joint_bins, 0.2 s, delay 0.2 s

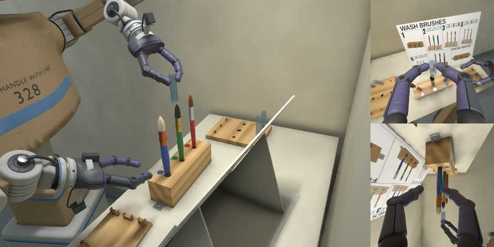R joints 76 73 -111 138 9 -27 -22, 401 -180 137, 68 61 -41, -67 74 0, 36, tips 0 -26 146, 0 26 147. L joints 116 15 -90 110 -56 -22 -126, 468 -41 300, 61 -55 -57, -67 -74 0, 13, tips 0 16 146, 0 -13 146. Torso joints 457. Base. Camera 588 -657 509, -14 87 -47, 99 12 -7

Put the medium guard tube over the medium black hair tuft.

128 128 128 128 128 128 128 72 128 128 128 128 128 128 122 128 124 129 132 121 125 1 128 128 128 128 128 128 128 128 128 128
